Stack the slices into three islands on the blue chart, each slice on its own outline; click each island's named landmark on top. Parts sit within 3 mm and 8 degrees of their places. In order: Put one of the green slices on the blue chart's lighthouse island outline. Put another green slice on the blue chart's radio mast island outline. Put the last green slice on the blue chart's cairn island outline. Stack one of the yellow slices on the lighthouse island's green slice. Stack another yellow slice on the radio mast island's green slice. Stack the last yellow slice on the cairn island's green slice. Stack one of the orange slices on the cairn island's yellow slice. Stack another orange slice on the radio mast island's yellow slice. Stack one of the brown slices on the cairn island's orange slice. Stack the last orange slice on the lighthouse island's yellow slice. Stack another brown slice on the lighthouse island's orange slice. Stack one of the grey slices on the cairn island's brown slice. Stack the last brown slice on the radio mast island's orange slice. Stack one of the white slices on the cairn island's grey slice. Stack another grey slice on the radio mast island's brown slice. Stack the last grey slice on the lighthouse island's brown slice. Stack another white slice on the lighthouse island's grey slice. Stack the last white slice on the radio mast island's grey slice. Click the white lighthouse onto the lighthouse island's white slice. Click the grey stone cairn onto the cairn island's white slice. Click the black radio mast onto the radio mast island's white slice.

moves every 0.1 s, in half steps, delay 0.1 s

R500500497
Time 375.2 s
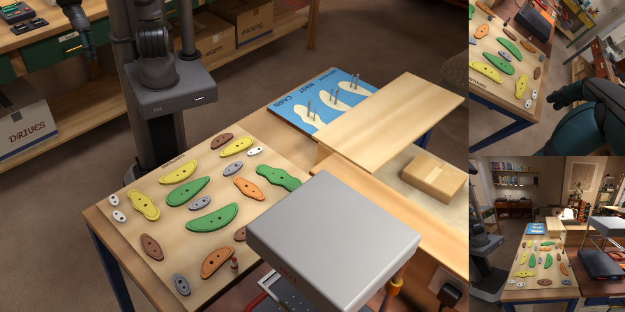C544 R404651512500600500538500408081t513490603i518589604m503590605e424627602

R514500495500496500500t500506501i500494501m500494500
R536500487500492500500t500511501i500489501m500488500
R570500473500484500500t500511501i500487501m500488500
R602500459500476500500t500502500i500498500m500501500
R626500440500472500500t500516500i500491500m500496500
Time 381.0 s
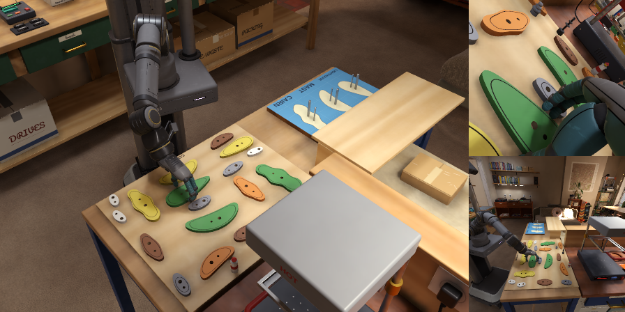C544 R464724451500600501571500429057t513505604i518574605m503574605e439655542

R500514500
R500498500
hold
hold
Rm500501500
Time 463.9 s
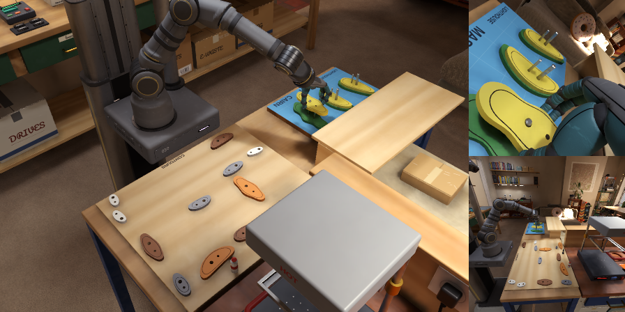C544 R559710526500600500591500542046t513509605i518568605m504568606e469638542

R499512498
R497526500
R497540500
R498546497
R498540497
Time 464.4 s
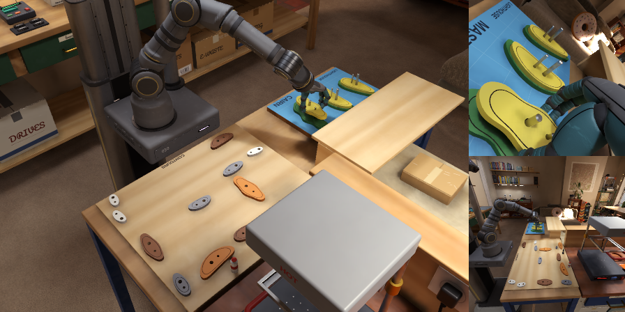C544 R559716526500600500591500542046t514509605i518568605m503568606e470639541

R499530498e512510506
R499516498
hold
hold
hold
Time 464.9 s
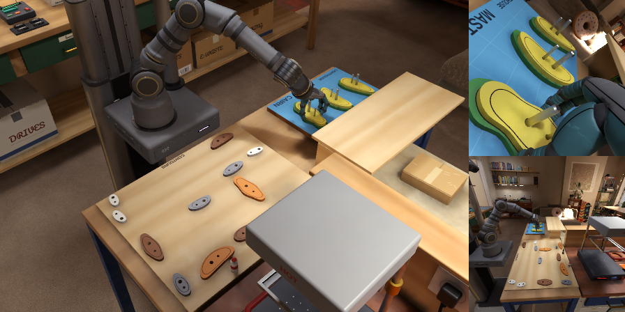C544 R559720526500600500591500542046t514509605i518568606m503568606e472640542

hold
Rt500517498
Rt500508499i500495499m500497499
Rt500499500i500501500m500501500
hold
Rt500499500i500502500m500502500
Rt500498500i500502500m500502500
Rt500497500i500503500m500503500
hold
Rt499500500i500501500m500502500
R499484498t499497500i500504500m500505500
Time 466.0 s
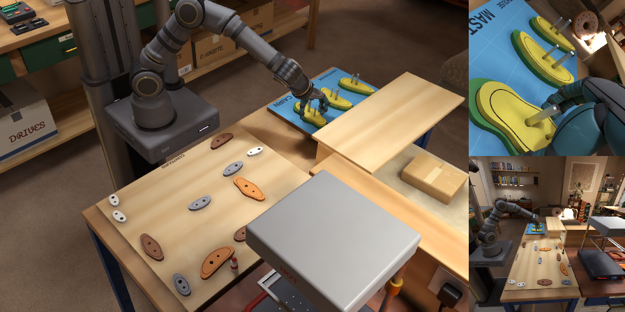C544 R559720526500600500591500542055t513505605i518573605m503572605e472640542

R499460498
R493428488t500498500
R482402473500498500500i499500500m500499500
R459412441501494502500t500504500i500496500m500495500
R432444403500490503500i500496500
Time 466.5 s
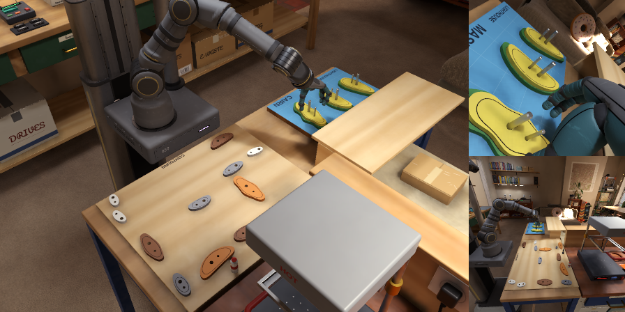C544 R558707524501600500590499543060t513503605i518576606m503575606e468637541

R413480375501488502500t500504500i500496500
R406496363500488500500t500505500i500497500e485494458
R404500360500486500500t500501500i500499500e495500458
R404500360500486500500t500506500i500496500m500497500e503508455
R404502360500486500500t500499500i500501500m500500499e510514447
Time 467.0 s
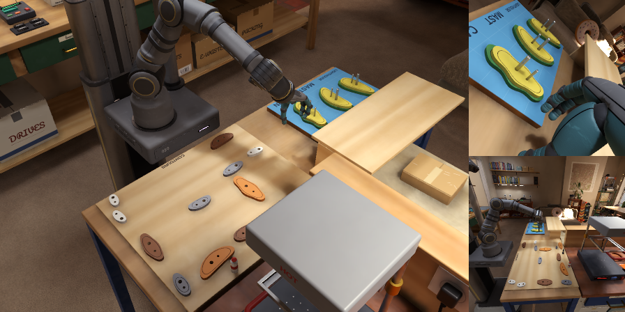C544 R539703497500600500586500551050t513508605i518571605m503571606e463634533

R405506361500488500500t500499500i500501500
R406516363498488501500m500501500
R407526364498488501500
R414538377500488500500
R425552394500490500500
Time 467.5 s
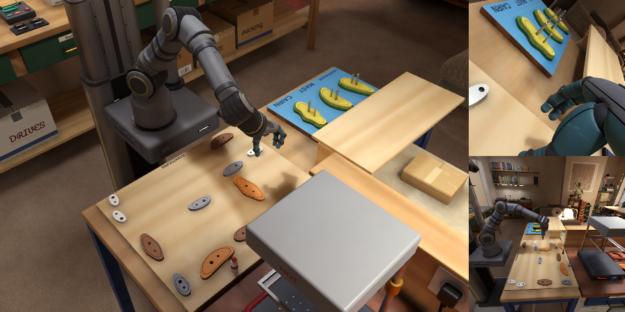C544 R516707465500600500580500560050t513508605i518571606m503571605e466641516

R443562420500492500500
R461566444498494501500e517544454
R477558467
R489546483
R494530492500500500500
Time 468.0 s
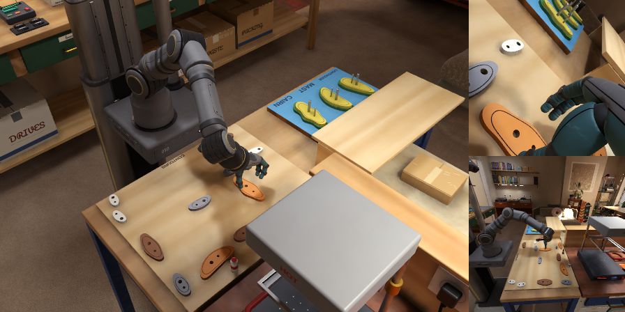C544 R508719453500600500577500563050t513508605i518571606m503571605e469650506

hold
hold
hold
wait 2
R500510500
R502518499
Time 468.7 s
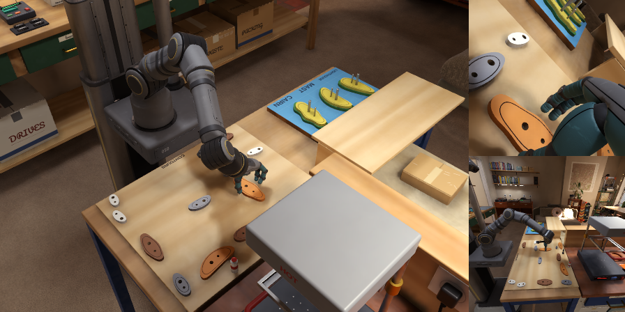C544 R508721453500600500577500563050t513508605i518571606m503571605e469650505

R502520499
R502512499t500502500i500498500m500497500
R500506500t500505500i500495500m500495500
Rm500495500
Rt500504500i500495500m500495500
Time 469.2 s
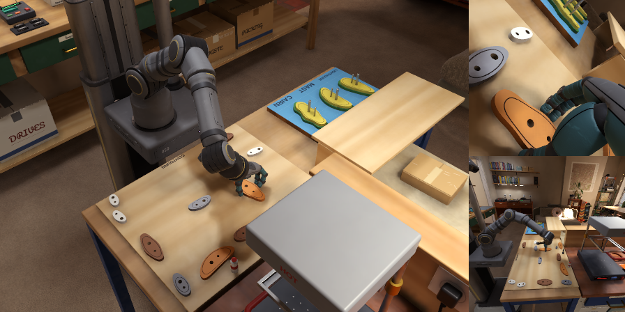C544 R508725453500600500577500563044t513511605i518568606m503567605e470651505

Rt500504500i500496500
Rm500499500
Rt501512498i500493499m500497499
Rt501520496i499489498m500495498
R500498500t501520495i499488497m500494498
R500480500t501521495i499485497m500491498
R499456506
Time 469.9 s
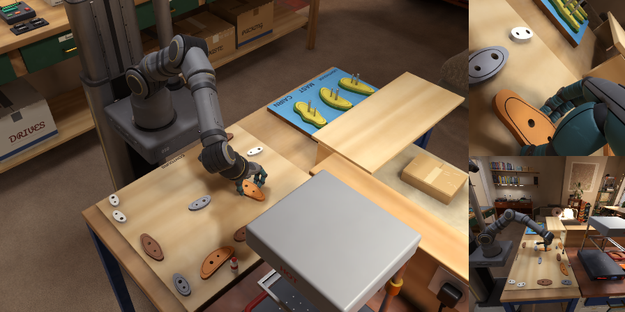C544 R508725453500600500577500563038t513514604i518565605m503565605e470651505

R505426529500502500500
R513408559i500486497
R525412594500504500500
R535430620500506500500e462430595
R547452636500508500500t501519496i499488498m501493499
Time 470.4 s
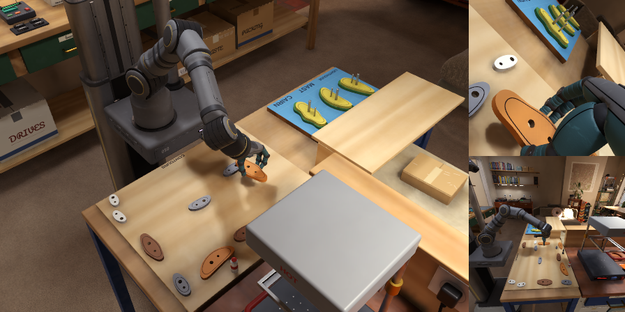C544 R511709464500600500579500562038t513514604i518564605m503565605e464639518

R556468641503508500500
R567480638503508500500t501518497
R576488634503508500500t501517497i500489498
R585494626500506500500
R596496620500506500500t501516497
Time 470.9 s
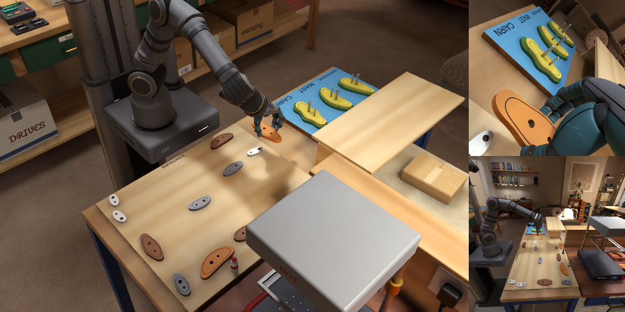C544 R525703494500600500582500557039t513513604i518564605m503565605e456631532

R604498612500508500500i499490498m500494498
R611498604502508499500e543516533
R612498593502508499500
R613500580500506497500t501518497i500489498m500493499
R604500566500506497500t501520496i500488498
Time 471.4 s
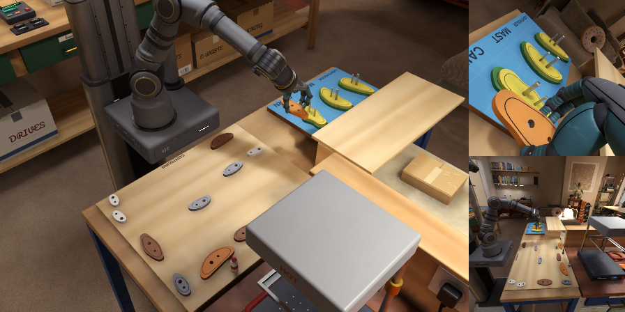C544 R548703517499600500585501552039t513513604i518564605m503565605e464635538

R593500552499506498500i500487498
R575500538i499488498m501492498
R559504527t501518497m501493498
R541506517502502499500t501517497i499489498
R527508509t500516497i500490498m500494498
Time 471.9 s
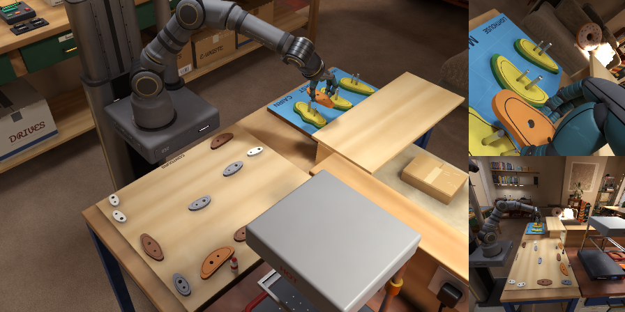C544 R566703527499600500587501550038t513513604i518564605m503564605e475642541

R515504503
R506502501
Rt501518497i499489498m500493499
Rt502520496i499488498
hold
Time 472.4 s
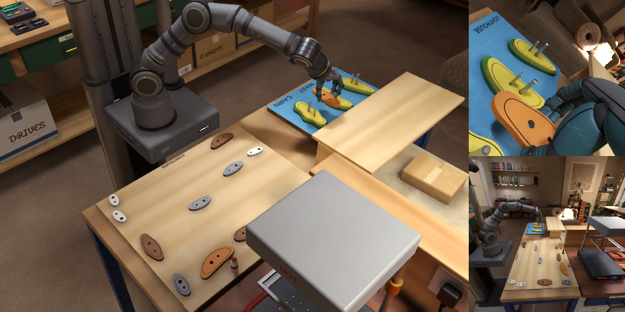C544 R569704528500600500587500549038t512513604i518564605m503565605e476643540

Rt502519496m501493498
Rt501518497i500489498
Rt501517497
R498498497i499490498m500494498
Rt501516497i499490498
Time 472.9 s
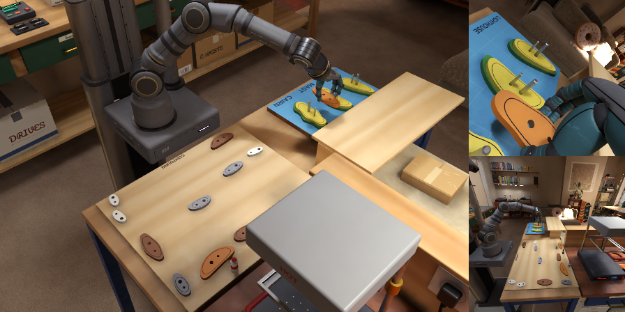C544 R569704528500600500587500549038t513513604i518564605m504564605e476643540

Rt501517497
Rt501518497i500489498m500493499
Rt501520496i500488498
hold
R490498497t501519496
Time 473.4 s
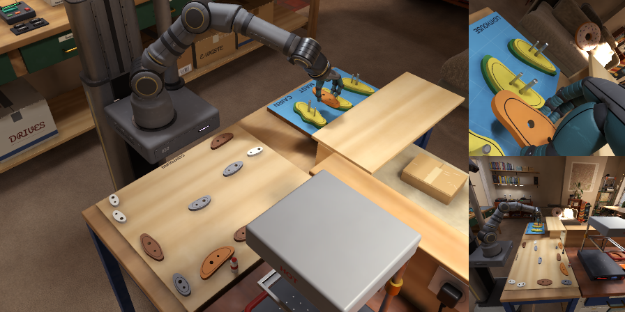C544 R569704528500600500587500549038t513513604i518564605m503564605e476643540

R478500497t501518497i499489498
R464500495t501517497i499490498
R452502494t501516497m501494498
R452502494
R459502493
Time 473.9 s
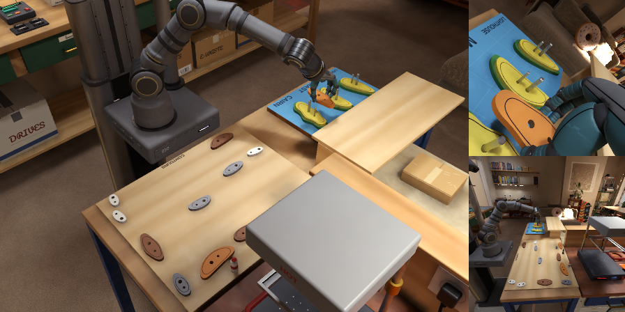C544 R564704528500600500587500549039t513513604i518564605m503564605e472640541

R474500495t501518497
Rt502519497i499489498m500493499
Rt502520496i499488498m500493498
R499500498
Rt501519496
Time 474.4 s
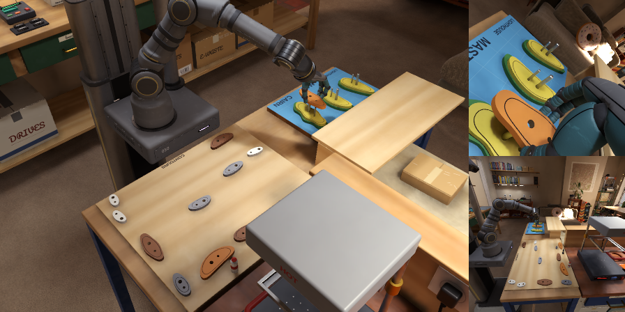C544 R559705527500600500587500549038t513513605i517564605m503564605e468637540

Ri500489498
hold
hold
R499502498
R499506498t501518497
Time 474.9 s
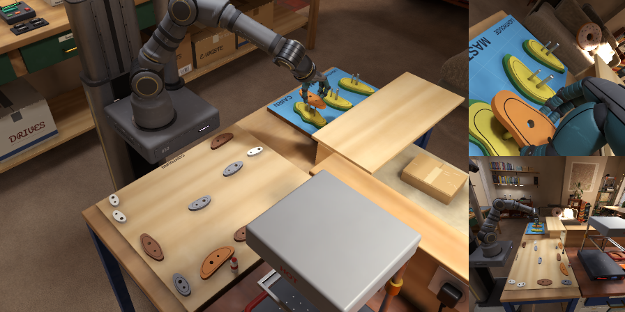C544 R559705527500600500587500549038t513513605i518564605m503564605e468637540

R499510498
R500512497
R499512496
R499512496e505504506
R499512498
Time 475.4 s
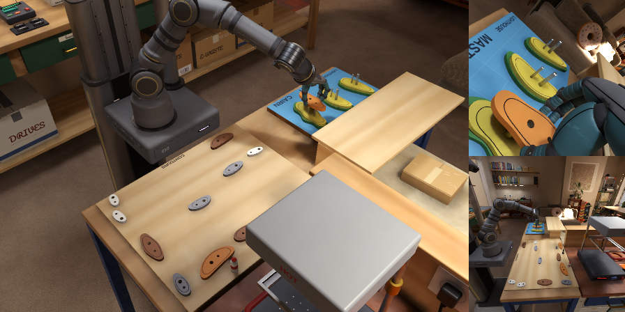C544 R559707527500600500587500549038t513513605i518564605m503564605e469637540

R499512498
R499508498
hold
hold
R499500498
R499508498
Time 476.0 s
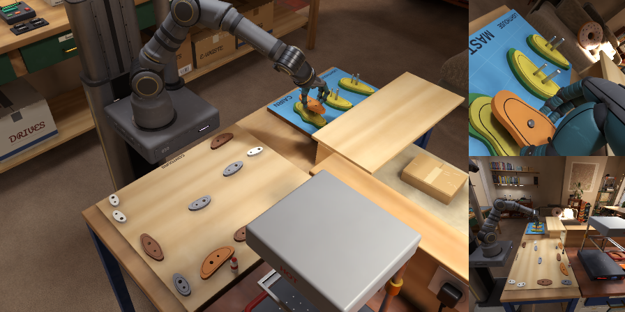C544 R559709527500600500587500549038t513513605i518564605m503564605e470638541

R499518498
R499530498
R499536498
R499534498
R499524498
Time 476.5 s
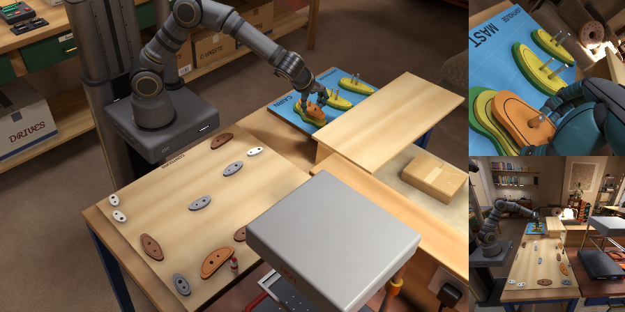C544 R559716527500600500587500549038t513513605i518564605m503564605e471639541

R499512498
R499504498
hold
hold
Rt500514498i500492499m500495499
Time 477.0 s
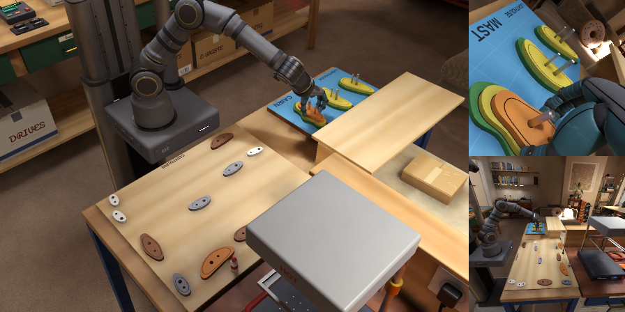C544 R559717527500600500587500549038t513513605i518564605m503564605e472640540

Rt500505500i500497500m500498500
Rt500499500i500501500m500501500
Rt500499500i500501500m500501500
Rt500499500i500502500m500502500
Rt500498500i500502500m500502500
Rt500497500i500503500m500503500
Rt500498500i500503500m500502500
R499496498t500498500i500503500m500503500
R499476498t500497500i500504500m500504500
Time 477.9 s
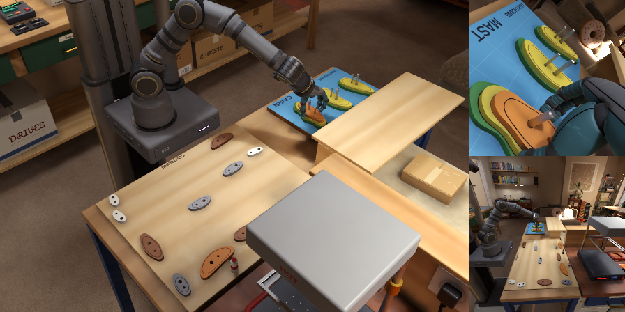C544 R559717527500600500587500549047t513509605i518568606m503568605e472640540

R496450495t500498500
R488414479500506500500
R476394456500512500500t500502500i500498500m500498500
R457404422500522500500t500504500
R438432391500530500500t500501500i500499500
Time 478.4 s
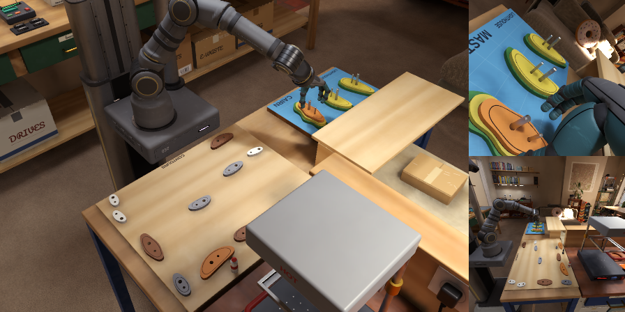C544 R557705524500600500588500547052t513507605i518572606m503572605e467636540

R427466370500536500500t500504500i499498500m500498500e455478482
R423484362500538500500t500512498i499492499m500495499e464484483
R422496360500540500500t500503500i500498500m500499500
R422498358500540500500t500496500i500502500m500501500
R421500359500540500500
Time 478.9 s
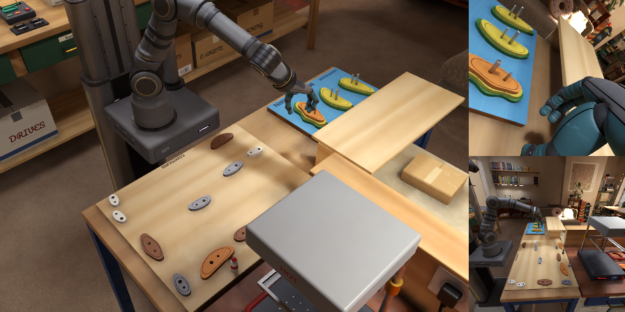C544 R543696498500600500597500523038t513516604i517565605m503567605e458632536

R421500359500538500500t500496500
R421500359498538501500
R424500359498540501500
R424500359498540501500e524516466
R422502360500540500500e529522460
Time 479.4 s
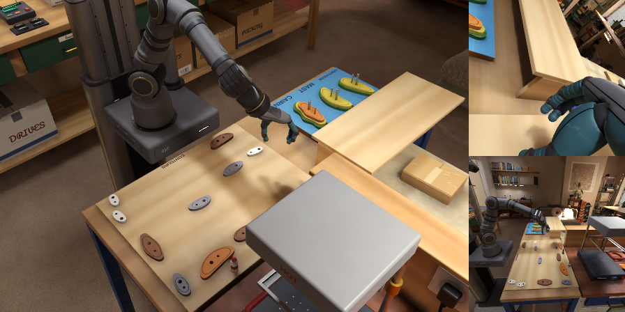C544 R524697465500600500600500490047t513509605i517569606m503569605e457632528

R421504359500540500500
R421506359500540500500
R421510359498540501500
R422516360498538501500
R423522362498538501500
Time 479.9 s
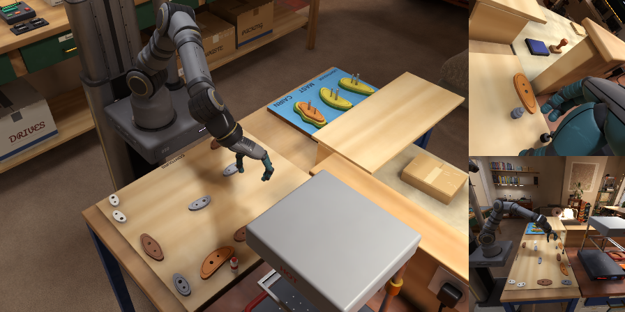C544 R506698435500600500592500461047t513509605i517569606m503569605e463640515

R425528364500538500500e512560415
R427538367499538498500e505568412
R430550374499536498500
R439562393497532500500
R451568411498526501500
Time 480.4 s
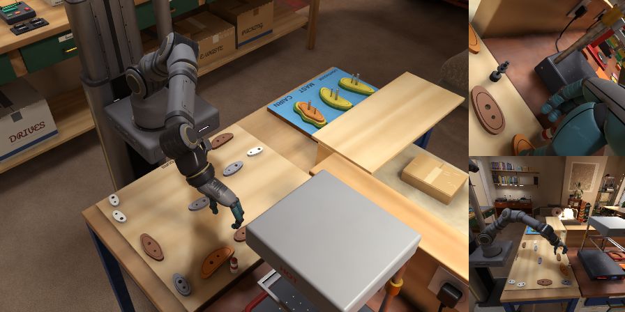C544 R490706406500600501578500437047t513509605i517569606m503569605e463654496

R467568437497518500500
R478566459499512498500
R488554479
R494540489
R498522494
